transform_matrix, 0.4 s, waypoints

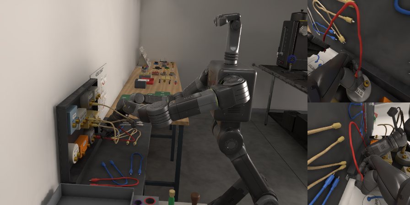R 589 -150 895, 72 -1 -69, 1 100 0, 0, tips 17 37 106, 20 55 108, 7 45 63, -11 43 56, -22 42 51. L 624 17 893, 72 44 -53, 1 76 65, 0, tips 21 -38 105, 19 -56 105, 7 -45 63, -10 -43 56, -22 -42 51. Base. Camera 326 1340 1513, 2 -96 -29, -100 -3 4
right matrix: -0.690 0.011 0.723 0.589 0.010 1.000 -0.006 -0.150 -0.723 0.003 -0.690 0.895; gripper: 0.000; thumb: 0.017 0.037 0.106; index: 0.020 0.055 0.108; middle: 0.007 0.045 0.063; ring: -0.011 0.043 0.056; little: -0.022 0.042 0.051
left matrix: -0.691 0.012 0.723 0.624 0.474 0.762 0.441 0.017 -0.546 0.647 -0.532 0.893; gripper: 0.000; thumb: 0.021 -0.038 0.105; index: 0.019 -0.056 0.105; middle: 0.007 -0.045 0.063; ring: -0.010 -0.043 0.056; little: -0.022 -0.042 0.051
base: 0.000 0.000 0.000

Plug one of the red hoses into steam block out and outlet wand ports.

right matrix: -0.692 0.011 0.721 0.592 0.009 1.000 -0.006 -0.150 -0.721 0.003 -0.693 0.894; thumb: 0.018 0.044 0.103; index: 0.020 0.049 0.104; ring: -0.011 0.044 0.055; little: -0.021 0.041 0.052
left matrix: -0.691 -0.005 0.723 0.627 0.466 0.761 0.450 0.021 -0.553 0.648 -0.524 0.895; thumb: 0.020 -0.057 0.094; index: 0.023 -0.038 0.095; ring: -0.010 -0.044 0.056; little: -0.021 -0.041 0.051
